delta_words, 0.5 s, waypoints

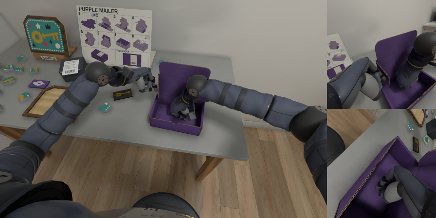R 93 587 377, 39 92 4, -91 37 21, 0, tips 12 39 122, 23 43 123, 6 50 124, -10 42 60, -21 40 54. L -34 442 416, 53 84 -8, -41 17 -90, 0, tips 21 -44 80, 17 -48 125, 6 -44 75, -10 -40 66, -22 -39 60. Base. Camera 602, 0 81 59, 100 0 0

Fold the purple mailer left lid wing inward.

R right 4 down 8 near 1 tipaway 0t501502499i503508504m500500500r500500500l500500500 L right 53 away 59 tipaway 21 cw 2 tipleft 5t500500500i501502500m500500500r500500501l501500499 B500500500
